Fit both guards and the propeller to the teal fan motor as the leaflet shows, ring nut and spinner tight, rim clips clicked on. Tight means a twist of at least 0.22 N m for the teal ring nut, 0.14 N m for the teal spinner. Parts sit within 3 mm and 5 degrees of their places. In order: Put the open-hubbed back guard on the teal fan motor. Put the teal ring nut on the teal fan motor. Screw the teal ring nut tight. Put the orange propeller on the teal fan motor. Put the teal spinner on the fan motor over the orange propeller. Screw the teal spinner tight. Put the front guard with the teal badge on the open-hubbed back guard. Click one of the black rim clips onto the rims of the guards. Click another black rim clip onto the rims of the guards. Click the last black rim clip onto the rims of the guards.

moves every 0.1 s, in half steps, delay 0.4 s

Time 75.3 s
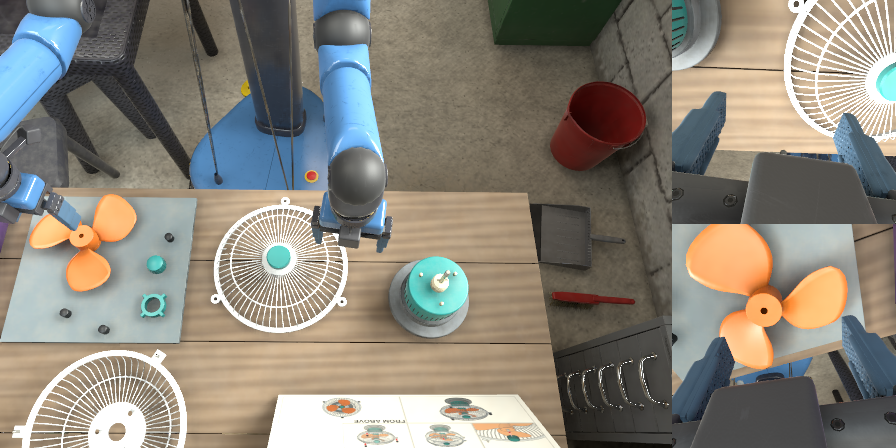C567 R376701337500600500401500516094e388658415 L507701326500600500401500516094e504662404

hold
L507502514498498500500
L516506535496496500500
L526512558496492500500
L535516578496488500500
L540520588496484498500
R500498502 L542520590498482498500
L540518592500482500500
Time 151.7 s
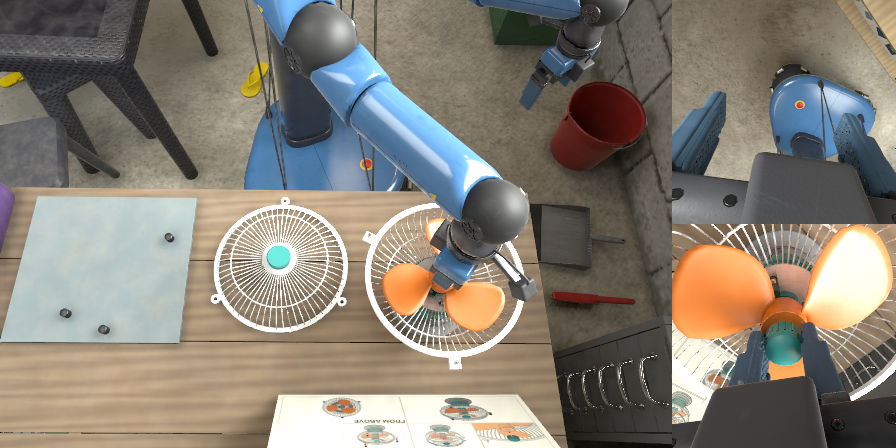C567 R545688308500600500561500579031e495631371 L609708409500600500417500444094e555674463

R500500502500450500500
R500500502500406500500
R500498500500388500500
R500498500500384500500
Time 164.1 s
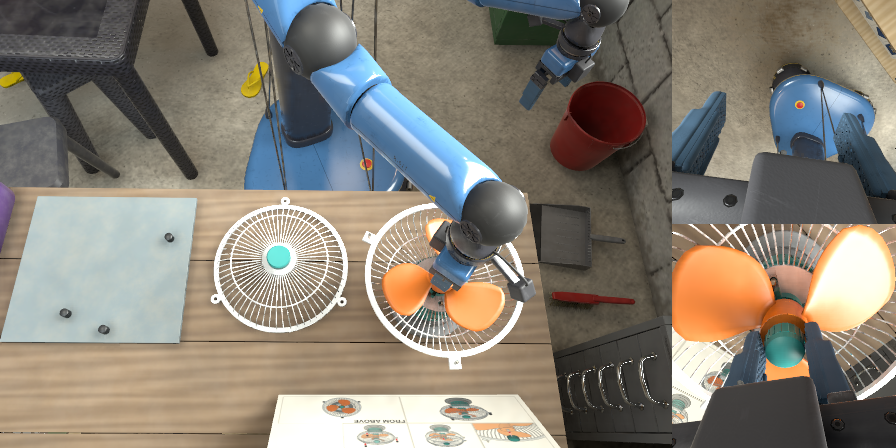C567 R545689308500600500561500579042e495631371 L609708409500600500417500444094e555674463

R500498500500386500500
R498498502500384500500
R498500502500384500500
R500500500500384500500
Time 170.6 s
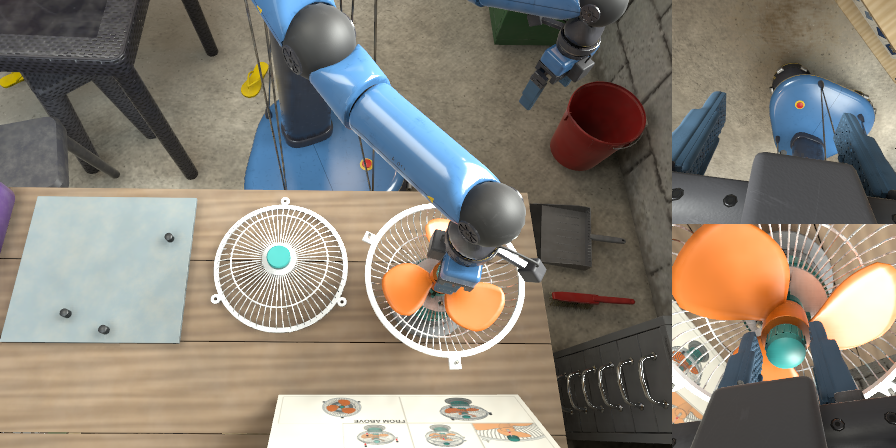C567 R544690308500600500517500599042e495631371 L609708409500600500417500444094e555674463

R500498500500384500500
R500498502500384500500
R500498502500384500500
R500500502500384500500
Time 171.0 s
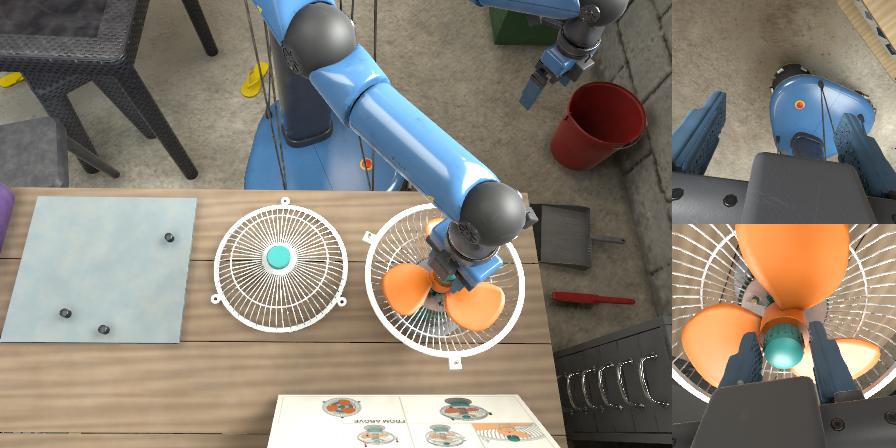C567 R545690308500600500433500575042e495631371 L609708409500600500417500444094e555674463

R500500500500384500500
R498500500500384500500
R498498500500384500500
R500498500500384500500
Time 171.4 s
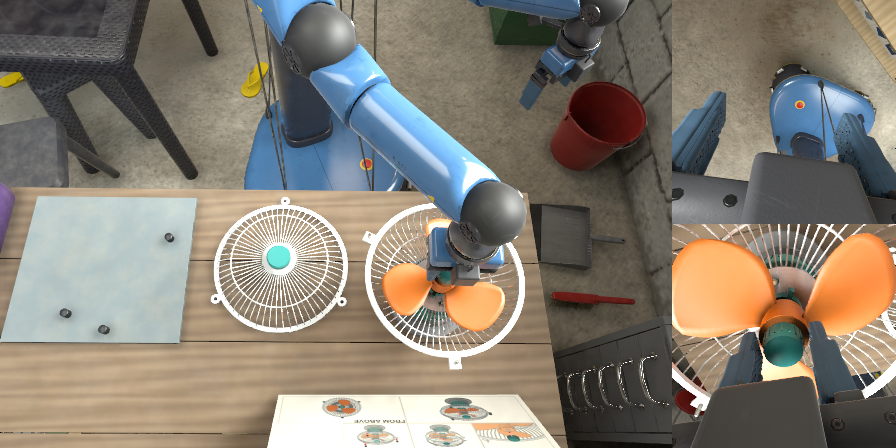C567 R545689308500600500400500494042e495631371 L609708409500600500417500444094e555674463

R500500500500384500500
R500500502500384500500
R500498500500384500500
R500498500500384500500
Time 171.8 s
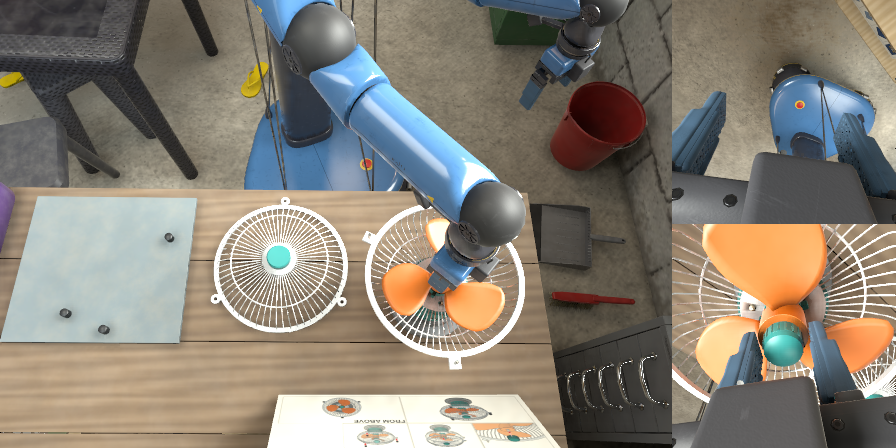C567 R545689308500600500452500413042e495631371 L609708409500600500417500444094e555674463

R500498500500384500500
R500500500500382500500
R500500500500390500460
R500498502500434500460
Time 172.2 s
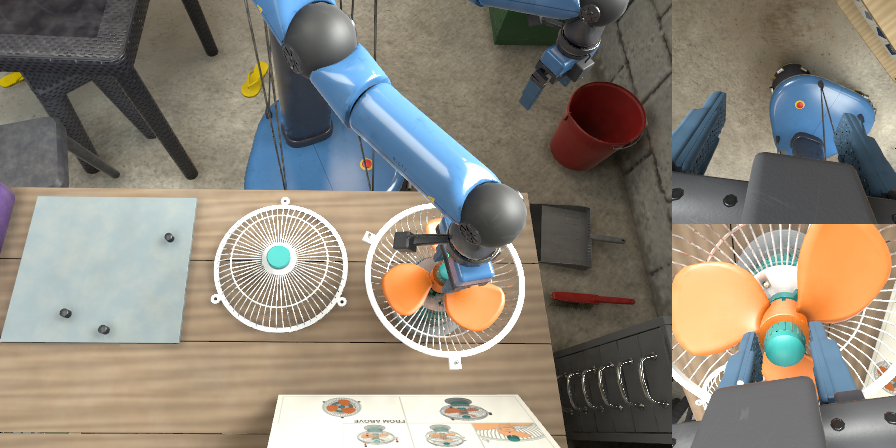C567 R545690308500600501528501404042e495630371 L609708409500600500417500444094e555674463

R500498502500478498460
R498500500500498498466
hold
hold
